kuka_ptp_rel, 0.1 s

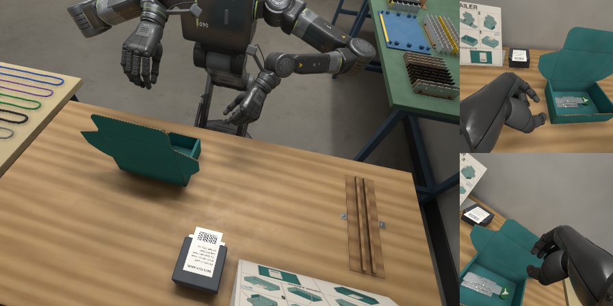R joints 92 21 -64 107 41 -102 68, 517 -42 328, 32 0 -95, 95 0 32, 21, tips 15 29 124, 21 65 125, 4 65 125, -12 65 121, -27 68 109. L joints 61 68 -61 129 53 -49 94, 450 153 191, 15 -68 -71, -98 -21 0, 12, tips 15 -28 124, 15 -66 126, 6 -43 74, -10 -40 66, -21 -39 60. Torso joints 320. Base. Camera 975 277 762, -56 -11 -82, -26 96 5

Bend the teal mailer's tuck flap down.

R: PTP_REL {A1 -0.08, A2 0.53, A3 0.24, A4 0.63, A5 0.16, A6 -0.09, A7 0.07}
R: GRIP(21.1)
L: PTP_REL {A1 0.14, A2 -0.30, A3 0.05, A4 0.42, A5 -0.45, A6 -0.65, A7 0.52}
L: GRIP(11.5)
SET_base({forward 0.4, left 0.7, turn_left -0.03})
